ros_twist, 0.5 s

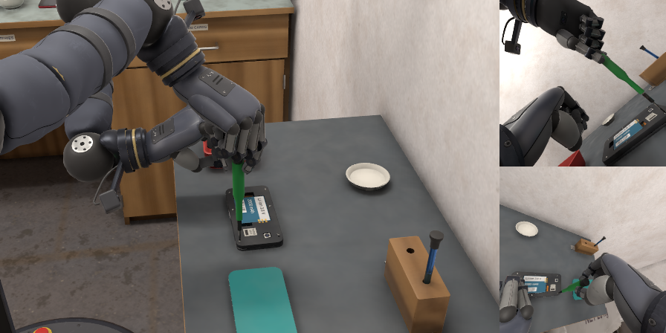R 440 -163 1023, 2 -2 -100, 96 -29 3, 1, tips 15 37 124, 16 62 125, 7 45 63, -10 43 56, -22 42 51. L 434 -49 961, 83 26 -49, -51 2 -86, 0, tips 21 -44 81, 17 -48 124, 6 -44 74, -10 -40 66, -23 -38 60. Base. Camera 509 -868 1489, -6 83 -56, 100 7 -1

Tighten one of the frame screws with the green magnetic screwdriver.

right_twist: {linear: {x: 0.001, y: -0.001, z: 0.015}, angular: {x: 0.00, y: 0.01, z: 0.32}}
right_gripper: {position: 0.000}
right_thumb: {thumb_x: 0.000, thumb_y: 0.000, thumb_z: 0.000}
right_index: {index_x: 0.000, index_y: 0.000, index_z: 0.000}
right_middle: {middle_x: 0.000, middle_y: 0.000, middle_z: 0.000}
right_ring: {ring_x: 0.000, ring_y: 0.000, ring_z: 0.000}
right_little: {little_x: 0.000, little_y: 0.000, little_z: 0.000}
left_twist: {linear: {x: 0.000, y: 0.000, z: 0.000}, angular: {x: 0.00, y: 0.00, z: 0.00}}
left_gripper: {position: 0.000}
left_thumb: {thumb_x: 0.000, thumb_y: 0.000, thumb_z: 0.000}
left_index: {index_x: 0.000, index_y: 0.000, index_z: 0.000}
left_middle: {middle_x: 0.000, middle_y: 0.000, middle_z: 0.000}
left_ring: {ring_x: 0.000, ring_y: 0.000, ring_z: 0.000}
left_little: {little_x: 0.000, little_y: 0.000, little_z: 0.000}
cmd_vel: {linear: {x: 0.000, y: 0.000}, angular: {z: 0.000}}
